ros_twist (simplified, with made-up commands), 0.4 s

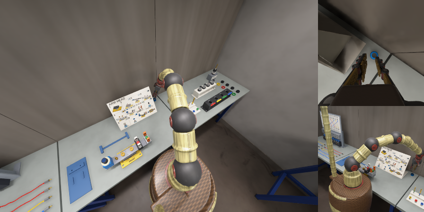R 773 -283 960, 23 18 -96, 60 -80 0, 28. Base. Camera 44 145 1823, 52 -34 -78, -55 -84 0

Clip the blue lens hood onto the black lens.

twist: {linear: {x: 0.001, y: -0.001, z: -0.001}, angular: {x: 0.00, y: 0.00, z: 0.00}}
gripper: {position: 0.054}
cmd_vel: {linear: {x: 0.000, y: 0.000}, angular: {z: 0.000}}
